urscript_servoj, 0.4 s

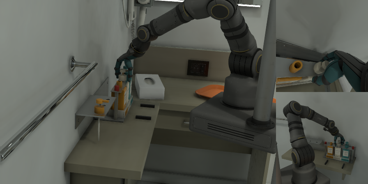R joints -82 36 -72 116 36 23 7, 497 121 141, -1 0 -100, 97 -22 -1, 45, tips 12 11 105, 18 69 106, 4 69 105. Torso joints 580. Base. Camera -360 1397 571, 50 -81 -30, -84 -54 5
servoj([-1.4395, 0.6276, -1.2638, 2.0165, 0.6211, 0.4069, 0.1252])
rq_move(112)
set_thumb([0.012, 0.011, 0.105])
set_index([0.018, 0.069, 0.106])
set_middle([0.004, 0.069, 0.105])
set_torso([0.580])
set_base([0.000, 0.000, 0.0000])

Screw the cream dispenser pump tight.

servoj([-0.6522, 0.2790, -0.5332, 2.0274, 0.9659, 0.4114, -1.1463])
rq_move(94)
set_thumb([0.013, 0.008, 0.105])
set_index([0.017, 0.072, 0.105])
set_middle([0.004, 0.071, 0.105])
set_base([0.000, 0.000, 0.0001])
